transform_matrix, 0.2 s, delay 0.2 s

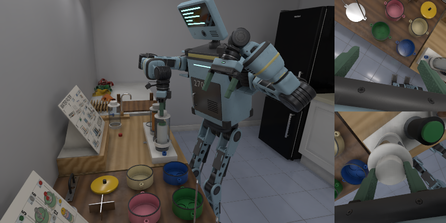R 414 32 265, 0 1 -100, -66 -76 -1, 49. L 396 392 456, 44 -1 -90, 0 -100 1, 110. Base. Camera 984 965 654, -51 -79 -33, -84 54 1
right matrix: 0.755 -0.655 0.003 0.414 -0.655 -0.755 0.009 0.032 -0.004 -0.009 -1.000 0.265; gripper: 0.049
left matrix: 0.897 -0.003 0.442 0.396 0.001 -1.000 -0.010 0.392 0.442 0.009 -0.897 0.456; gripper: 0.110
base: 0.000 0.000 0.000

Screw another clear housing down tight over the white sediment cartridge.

right matrix: 0.755 -0.656 0.003 0.415 -0.656 -0.755 0.011 0.033 -0.004 -0.010 -1.000 0.261; gripper: 0.037
left matrix: 0.897 -0.004 0.441 0.395 0.001 -1.000 -0.010 0.392 0.441 0.009 -0.897 0.456
